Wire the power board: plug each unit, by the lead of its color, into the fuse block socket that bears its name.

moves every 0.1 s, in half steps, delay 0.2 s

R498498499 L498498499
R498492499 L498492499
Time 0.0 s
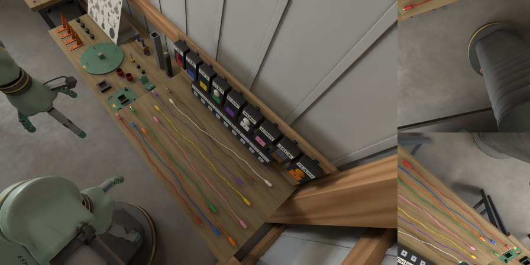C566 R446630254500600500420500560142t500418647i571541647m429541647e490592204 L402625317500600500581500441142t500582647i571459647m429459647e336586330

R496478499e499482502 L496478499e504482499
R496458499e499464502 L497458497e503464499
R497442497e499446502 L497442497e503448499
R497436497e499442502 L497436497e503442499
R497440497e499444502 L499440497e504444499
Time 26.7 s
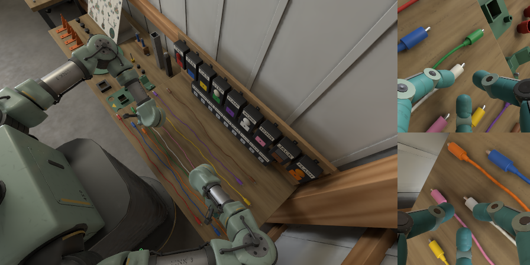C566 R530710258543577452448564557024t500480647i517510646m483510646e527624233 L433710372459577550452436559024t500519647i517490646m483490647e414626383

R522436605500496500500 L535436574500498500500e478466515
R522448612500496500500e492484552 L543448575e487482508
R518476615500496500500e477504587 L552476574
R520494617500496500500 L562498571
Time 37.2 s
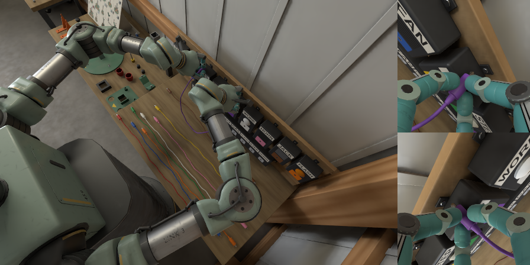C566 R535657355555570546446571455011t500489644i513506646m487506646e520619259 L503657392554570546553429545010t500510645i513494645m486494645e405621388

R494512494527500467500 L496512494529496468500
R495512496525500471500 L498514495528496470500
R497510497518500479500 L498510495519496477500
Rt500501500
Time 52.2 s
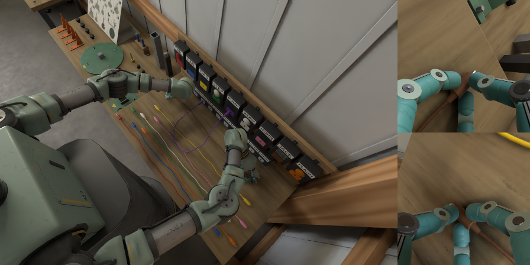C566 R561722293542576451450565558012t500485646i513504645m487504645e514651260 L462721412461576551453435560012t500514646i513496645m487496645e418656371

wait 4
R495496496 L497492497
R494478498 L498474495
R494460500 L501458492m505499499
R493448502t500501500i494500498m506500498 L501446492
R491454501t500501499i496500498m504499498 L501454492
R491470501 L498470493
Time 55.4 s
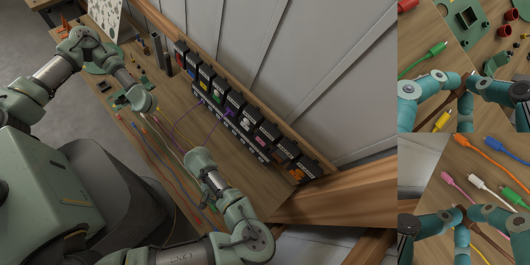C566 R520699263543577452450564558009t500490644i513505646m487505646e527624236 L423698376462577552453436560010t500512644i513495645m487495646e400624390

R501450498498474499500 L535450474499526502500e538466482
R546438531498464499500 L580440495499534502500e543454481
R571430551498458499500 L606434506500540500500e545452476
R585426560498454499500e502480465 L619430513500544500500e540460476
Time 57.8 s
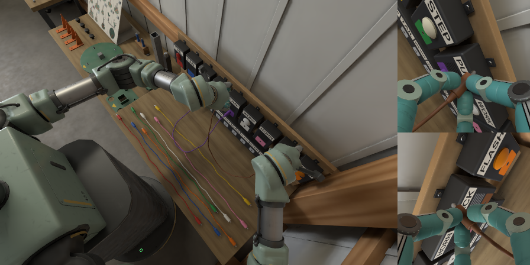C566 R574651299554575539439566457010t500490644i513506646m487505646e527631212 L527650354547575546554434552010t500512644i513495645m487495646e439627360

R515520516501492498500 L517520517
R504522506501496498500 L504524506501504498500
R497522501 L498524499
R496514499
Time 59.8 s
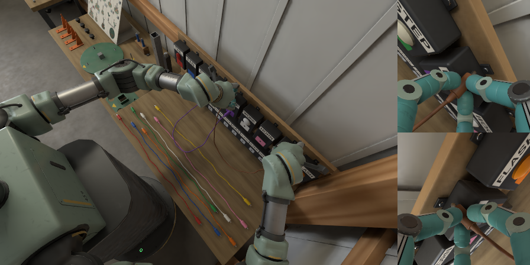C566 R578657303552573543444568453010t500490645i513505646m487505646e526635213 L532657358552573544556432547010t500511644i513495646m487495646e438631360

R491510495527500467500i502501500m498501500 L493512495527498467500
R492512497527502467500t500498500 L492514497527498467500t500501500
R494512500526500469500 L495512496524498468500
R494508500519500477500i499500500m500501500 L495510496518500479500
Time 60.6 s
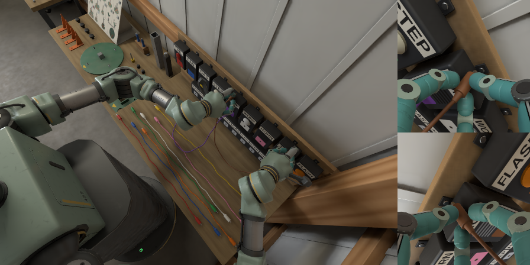C566 R577659302569545557465589471015t500485645i514506646m486506646e521648202 L531658358568545558535411529014t500515645i514494646m486494645e433643363

Rt500498501i497500501m503500501 Lt500502501i497499501m503499501
Ri496500501 Lt500503501i497500501
Rt500498501m504500501 Li497500501m503500501
Rt500506498i493498496m507498496 Lt500489495i488505493m512505493
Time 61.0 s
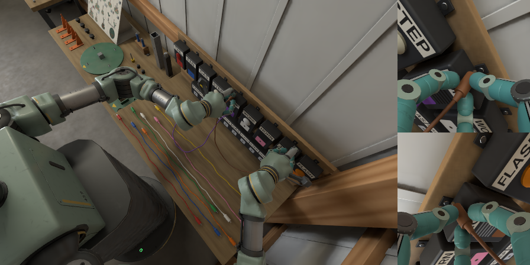C566 R577659302569545557465589471014t500484646i513506647m487506647e521648202 L531658357568545558535411529014t500517646i513494646m487494646e433643363

Rt500507497i492497495m507497495 Lt500477488i475513481m524512482
Rt500509497i490496495m509496495 Lt500470481i466518469m533518470
Rt500509496i490496495m509496495 Li468517471m532516472
Rt500510496i489495495m510495495 Li468517472
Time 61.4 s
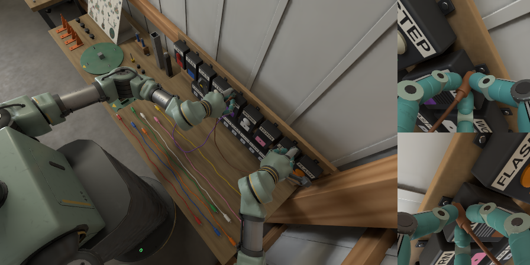C566 R577659302569545557465589471011t500485646i512505646m488505645e521648202 L531659358568545558535411529009t500514645i511496645m489496644e433643363

Rt500510495i488494494m511494494
R497496501t500511495i487494493m512494493 L498498499t500474483
R497492501t500512495i487493493m513493493 L496494499
R494488500t500513494i486492492m514493492 L488488492
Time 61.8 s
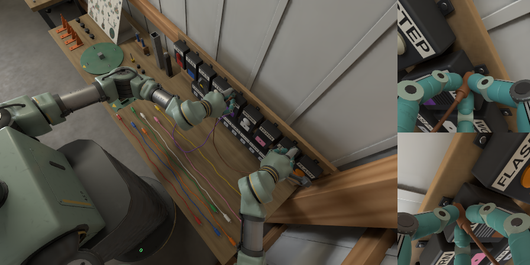C566 R577659302569545557465589471011t500486646i511505646m488505645e521648202 L531659358568545558535411529009t500514645i511496645m489496644e433643363

R487482495i485491490m516492491 L474482482
R479482488t500513493i484490489m517491490 L449486465501500498500
R469484478t500514493i482490489m517490490 L426498452
R458492468501500498500t500515492i481490488m518490489 L413530448501500496500
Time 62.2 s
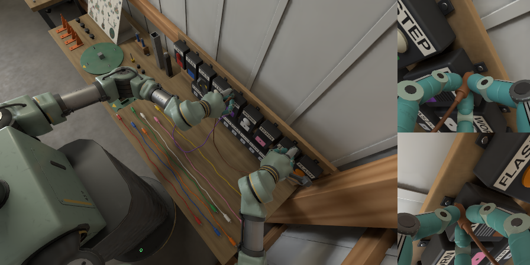C566 R576658302569545557465589471010t500487646i511505646m489505645e522647202 L529657356568546558535411529008t500513644i511496645m489496644e433643363

R450500463t500515491i481489487m519489488 L412558456
R449512465503500497500t500516491i480488486m520489487 L415584463
R453528471t500517490i479488485m521488486 L421598472503500499500
R461546480503500497500i478488484m521488485 L432606478503500499500
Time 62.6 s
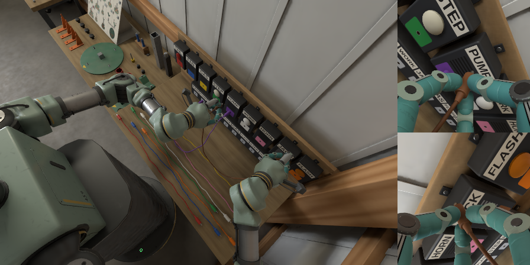C566 R569657296569544557466590472009t500487646i511505646m489505645e520646194 L514665347569544558533410529008t500513644i511496645m489496644e427655363

R466558488t500518489i477487483m522487484 L447608487
R473564492501498498500 L470610500501500498500
R480562497501498498500t500519488i475486482m524486482 L495612513501500498500
R489556500 L517614525503502497500e492502506
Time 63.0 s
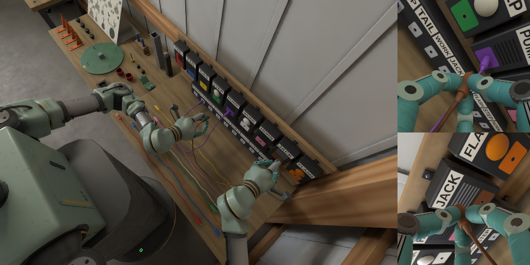C566 R564665293570543557467590473009t500487645i511505645m489505645e517649190 L505681345569543558533410528008t500513644i511496645m489496644e421665363

R498548506501500498500t500521487i474485480m526485480 L533612531
R505542510i473485479 L542598530
R510538514501500498500t500522486i472484478m527484479 L548582521
R514536515i471484477m528484478 L554560509
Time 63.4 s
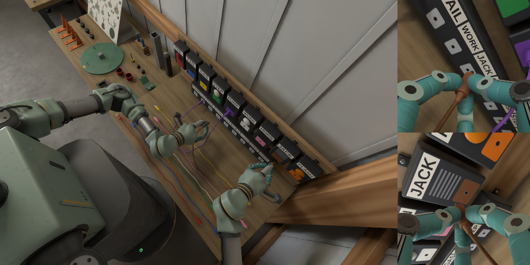C566 R563675293570542558468591473009t500488645i511505645m489505645e515654189 L508700348570541559532409526008t500513644i511496645m489496644e418668363

R517532517t500523485i471483476m529484477 L559544496
R516528514t500524484i470483475m530483475 L558528491
R510522512 L551520488
R506512506t500525483i468483473m531482474 L532510492
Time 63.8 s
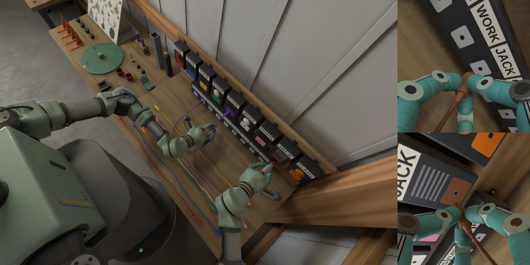C566 R566682296570541558468591473008t500488645i511504645m489505645e514659192 L519712350570541559532409526008t500513644i511496645m489496644e425668357

R501504504t500526483i468482472m532482473
Rt500526482i467482471m532482472
Ri467481470m533481470
hold
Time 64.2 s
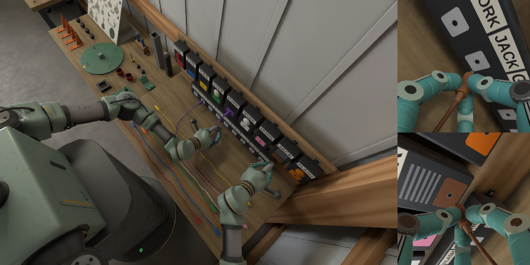C566 R567684297570541558468591473008t500488645i511504645m489505645e514660193 L524714349570541559532409526008t500513644i511496645m489496644e428668353

L497498501501500498500
hold
hold
hold
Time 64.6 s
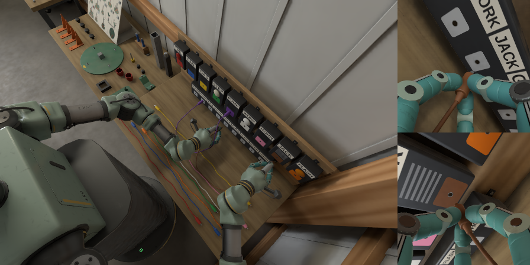C566 R567684297570541558468591473008t500488645i511504645m489505645e514660193 L524714349570541559531409526008t500513644i511496645m489496644e428668353

R507496509503502497500 L509496510497500503500
R519494519504502495500 L520494520494500506500
R524496523504502495500 L527492525
R522496521 L524494523496500505500
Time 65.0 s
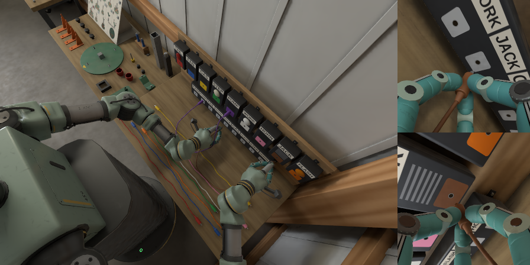C566 R568684298571540558469592475008t500488645i511504645m489505645e514661195 L526714350570542558532409527008t500513644i511496645m489496644e429666353

R517498517 L519496519
R514496515 L515496518
R517496517 L514498520
R520496520 L517498523
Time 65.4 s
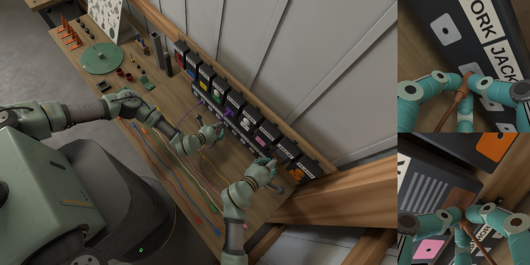C566 R571684301571539558470592475008t500489644i511505645m489505645e515661198 L529713353569545557534411529008t500513644i511495645m489496644e431664353

R519498519 L516498521
Ri466482470m533481471
hold
hold
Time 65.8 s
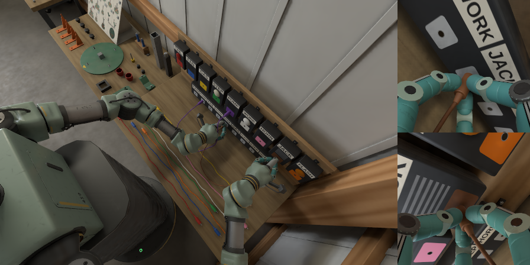C566 R572683302571539558470592475007t500490643i511505645m490506645e515661200 L530713354569545557535411529008t500512644i511495645m489495644e432663352

hold
R507498509 L507498515
hold
hold
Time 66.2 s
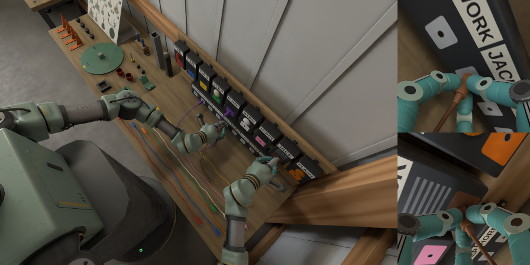C566 R573683303571539558470592475007t500490643i511505645m490506645e515661201 L530713354569545557535411529008t500512644i511495645m489495644e432663352

R503498503 L502498507
R496496499t500518489i472485479m526485480 L496498501i468518472
R496496499t500507497i489494495m510494495 L496498501t500483490i476513481m524513482
R496496499t500499500i500501500m500501500 L496498501t500498499i494503496m506502496
Rt500498500i501501500m499501500 Lt500510502i508495501m493494501
Rt500497499i502501499m498501499 Lt500511502i510493502m490493502
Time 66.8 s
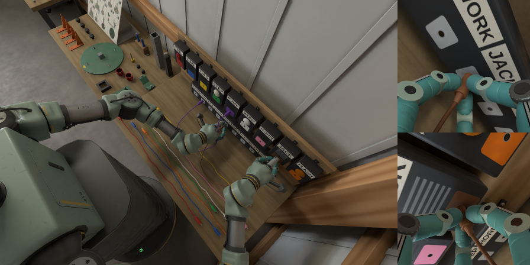C566 R573683302571539558470592475009t500489644i512505646m489506645e515661200 L530713354569545557534411529009t500512644i511495645m489495644e431663353

Rt500497499i503502499m497501499 Lt500511502i510493502m490492502
Rt500491501i507505500m493504500 Lt500506502i505496502m494496502
Rt500491503i506505501m494504502 Lt500505502i501499501m499499501
Rt500494503 Lt500505502
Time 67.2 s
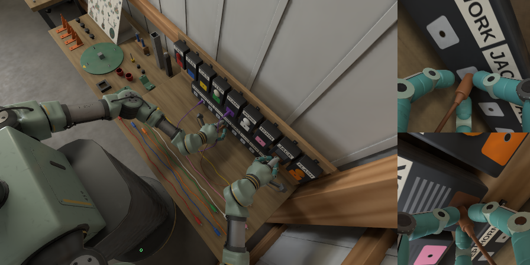C566 R573684303571539558470592475016t500485643i515507645m486508645e515661199 L530714354569545557535411529029t500521645i520488646m480488646e431664353

L497494501t500505502m501501500
R494496498 L496494501t500505502
R481488487t500499500 L481484487t500505502e498496506
R466480475 L464474475t500505502e491500514
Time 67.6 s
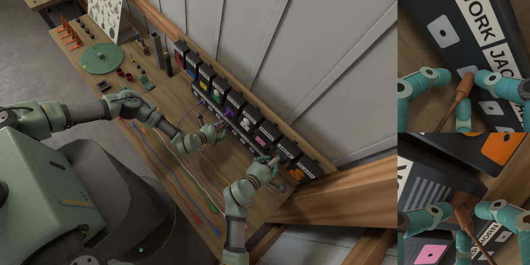C566 R573683302571538558470592476029t500478646i520511646m481511647e515661199 L530713354569545557534411529030t500522646i520488647m480488647e431664353

R455474467 L448460460497500503500t500502501
R448468460497500503500 L440450453494500506500t500498500
R440460455492500510500 L432432448488500515500t500497499
R435452449488502517500 L428420447481498523500t500497499
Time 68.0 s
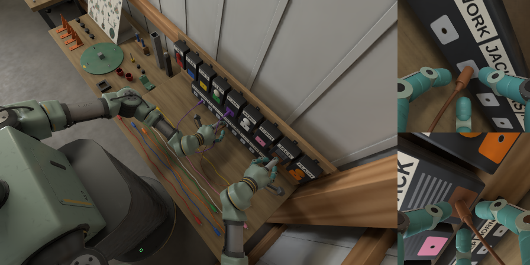C566 R568681298571538558470592476030t500477646i520511646m481511647e514659193 L525709349568546557535411530033t500527648i520488647m480488647e428664356

R433454444484504522500 L423420460478494526500
R435460443483508524500 L421430476474488525500e492496512
R446476444485516524500 L422450504473480522500e487502512
R455490448490522522500 L424466528474472518500e482504515
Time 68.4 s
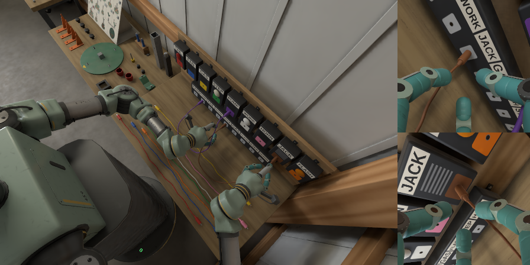C566 R558674289568549554461587470030t500477646i520511646m481511647e515651187 L513698341561559552545419539031t500523647i520488647m480488647e426664359

R466504454493530519500 L426478548475466517500
R472510454496534518500 L427484557475462517500
R476514455496536518500 L427488557476460515500e478486532
R476516455498536518500 L429488555476460515500e481456548
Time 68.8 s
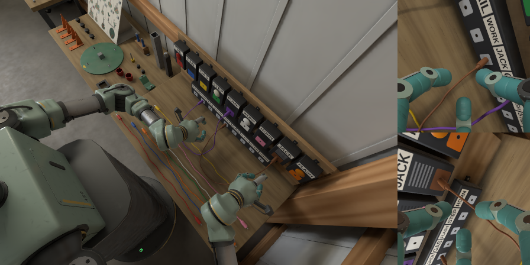C566 R551673280568560542447580471030t500477646i520511646m481511647e516648186 L500693346546573551545432558031t500523647i520488647m480488647e421664363

R476516455498536516500 L432490554479460512500e484424562
R476516455498536516500 L432492552483460513500t500497500i497502500m503502500e484414562
R478518456497538516500 L434498549486458510500t500492497i490506496m509505496e483420553
R481518459497538516500 L438500544488458509500t500497500i498502500m503502500e485426543
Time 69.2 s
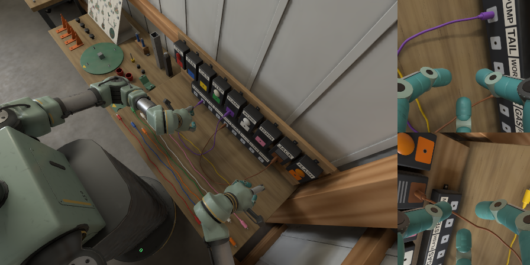C566 R547677272568568527434573483030t500477646i520511646m481511647e516649188 L488692355529583548534444575031t500523647i520488647m480488647e418655372

R483522464497538514500 L443504539494456506500
R488524468498538512500t500503500i497499500m502499500 L449508537496456505500
R492530476499538510500t500507498i491495497m509494496 L452514534501454504500
R496532482497538509500t500502500i498499500m502499500 L455516531505454504500
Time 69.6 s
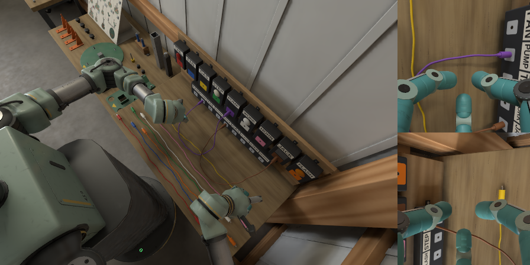C566 R545681265566574511426567497030t500477646i520511646m481511647e517649190 L478692362513586549517450585022t500519647i517491647m484491646e415643378

R500536489497538508500t500508497i490494496m511494495 L458518529508454503500
R504538495498540506500t500498502i503501502m497502502 L458520528509454503500
R508542501499540504500t500498501 L458520528510454501500
R511546506497540501500e514504556 L459520526510454501500
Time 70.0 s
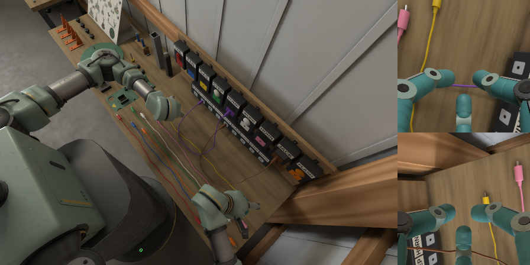C566 R544687261563577496423563513014t500484645i513507644m488507644e519650196 L470695368498585552495448585023t500520647i517490647m483490647e416638380

R515548512497540501500i502502501e516498561 L459520526510452501500
R516550514496540499500e517494566 L459520526508454501500
R517552517498540499500e513502566 L461522526508454503500
R517552517496538499500e510502567 L463526525508458503500
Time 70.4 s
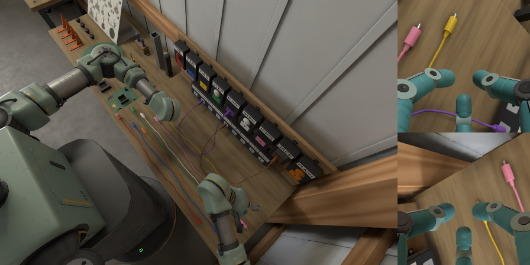C566 R547695262559578480428563529024t500480646i517510647m483510647e521650205 L463699372482582555473443577023t500520647i517490647m483490647e417634379

R514548520498536499500e507504568 L470530523507460505500
R513544522498532499500e504508567 L476536519505464504500
R510544527498530499500 L479542516505466504500
R506544530497526501500 L482546515502470505500
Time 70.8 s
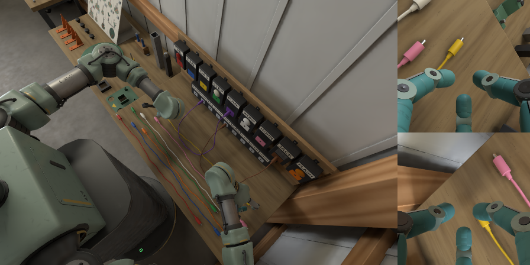C566 R550705264554577466436564543024t500480646i517510647m483510647e523650216 L457704376468579552456439566023t500520647i517490647m483490647e419635378

R503538529497522501500 L485542514502474505500
R501530522497518501500 L487532512503478503500
R499516515 L489520507501486503500
R498506506500506500500
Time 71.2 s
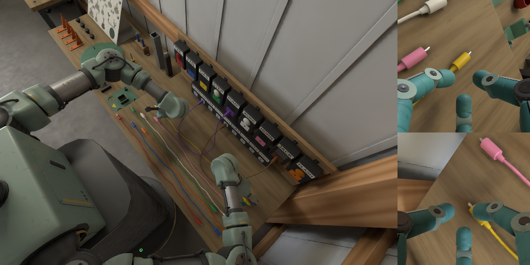C566 R551712269548577457443564552024t500480646i517510647m483510647e522653226 L454712379456577547447436556023t500520647i517490647m483490647e420639376

L496500499500498500500
hold
hold
hold
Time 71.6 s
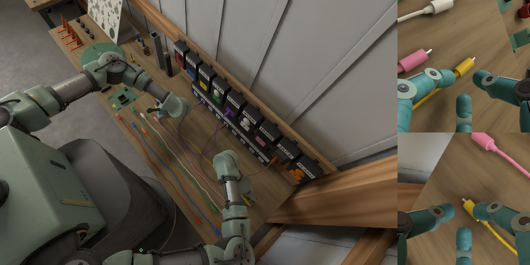C566 R552714270546577455445564554024t500480646i517510647m483510647e521654227 L454714379454576545445436553023t500520647i517490647m483490647e420640376

hold
hold
L500496500
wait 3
R501506498500506500500 L489508507500502500500e489522502
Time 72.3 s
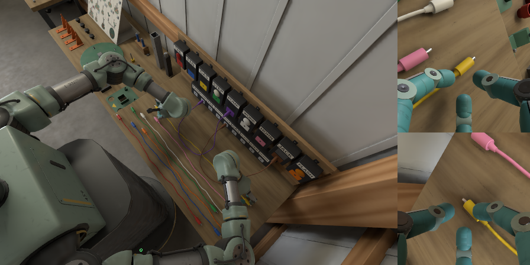C566 R552714270546577455445564554024t500480646i517510647m483510647e521654227 L454714379454576545445435553023t500520647i517490647m483490647e420640376

R504516495500510500500 L480520514500506500500
R504524495500512500500 L472528520500508500500
R503524497 L471528522500508500500
R501522498 L475524517
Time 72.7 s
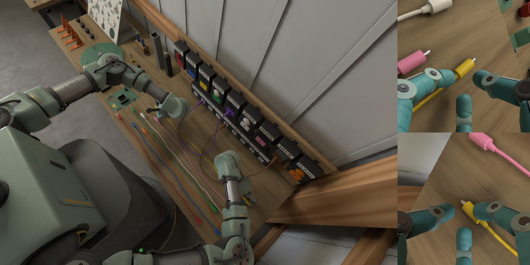C566 R552717269544577453447564556024t500480646i517510647m483510647e521656228 L452716381455576546447435555023t500520647i517490647m483490647e417644377

R499520497500502500500 L480520514
R499520497 L486518510
R499518497 L492516506
R499514497 L492512504m499499500
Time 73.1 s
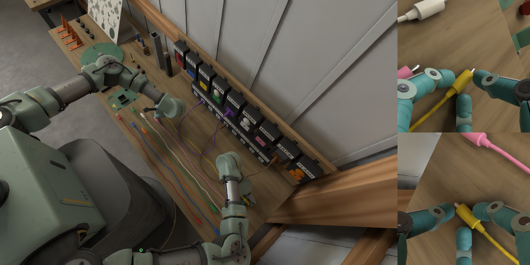C566 R553720269543577452448564557024t500480646i517510647m483510647e520658229 L449720384456576547448435556023t500520647i517491647m483491647e414646378

R499512496 L495510502i501497501m499497501
Rt500505500i497501501m503501501 L495508502500500500500t500494500i496499501m503499501
hold
Ri497502501m503502501 Lt500494500
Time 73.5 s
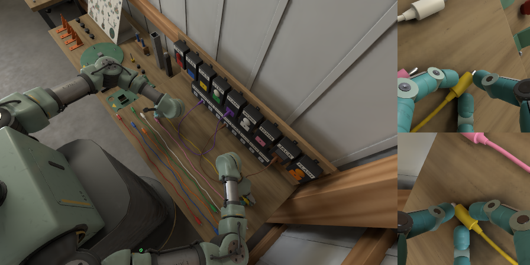C566 R553721269543577453449564557019t500481646i515505645m485505645e519659229 L448721384456577547448436556018t500519647i516495645m485494645e414648378

Rt500501500i500504501m500504501 Lt500498499i499496501m500497501
Rt500504498i496502499m504501499 Lt500495497i496498498m503499499
hold
Lt500495498i495499499m504499499
hold
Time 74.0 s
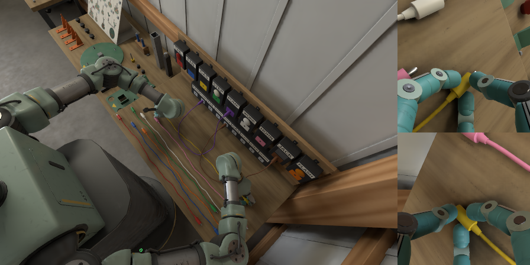C566 R553722269543577453449564557013t500484646i514504645m487504645e519659229 L448721384456576547448436556013t500515647i514496645m487495645e413648378

hold
hold
hold
hold
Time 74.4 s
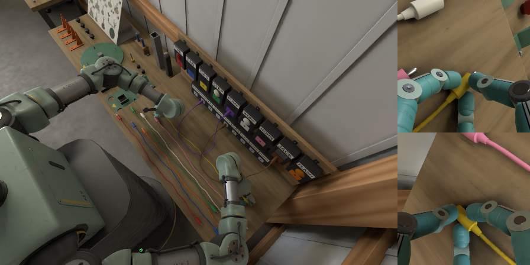C566 R553722269543577452449564557013t500484646i513504645m487504645e519659229 L448721384456576547448436556012t500514647i513496645m487495645e413648378

R496494499 L496494499
R494476500 L499476496
R493460502 L502460494
R492450504i496500499 L502450494
R493456502 L500456494
R494470500
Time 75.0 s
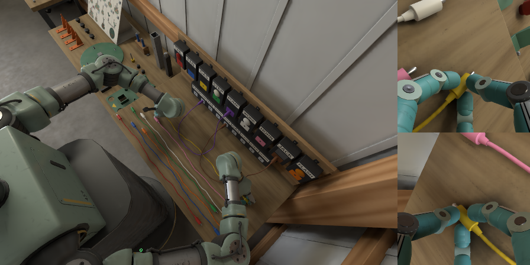C566 R553719270543577452448564557012t500487645i513506645m487505645e521656229 L449718384456576547448436556011t500511645i513494646m487494645e414644379

R496484501
hold
hold
hold
